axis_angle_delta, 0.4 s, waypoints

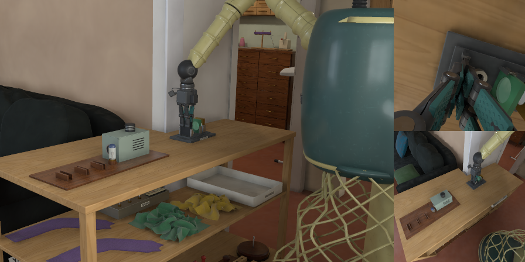R 659 -377 815, 0 1 -100, -44 -90 -1, 3. Base. Camera 282 1478 1230, 17 -96 -23, -98 -18 3

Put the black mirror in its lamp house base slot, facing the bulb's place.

position: 0.0 0.0 -0.2; rotation: 0.42 -0.87 0.27 0.1; gripper: 1.7
base: 0.0 0.0 0.0
